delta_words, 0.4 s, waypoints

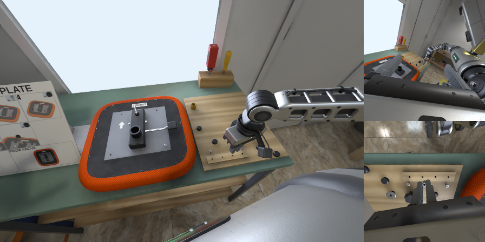R 186 442 243, -1 100 1, -92 0 -40, 9. L -346 98 42, 83 7 55, 55 -17 -82, 110. Base. Head -21 50. Camera 514, 0 77 64, 100 0 0

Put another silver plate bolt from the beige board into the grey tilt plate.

R left 112 up 65 near 6 ccw 6 close 9 L right 0 B500500500
